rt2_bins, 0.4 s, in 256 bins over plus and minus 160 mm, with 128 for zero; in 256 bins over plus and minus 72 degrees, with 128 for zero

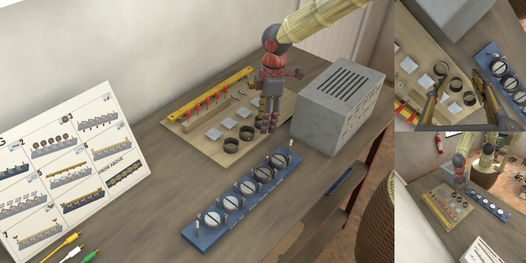R 530 193 939, -1 1 -100, -88 47 1, 62. Base. Camera -98 910 1740, 60 -44 -67, -59 -81 0

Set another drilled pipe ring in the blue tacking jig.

0 161 98 120 128 128 148 135 128 128 128
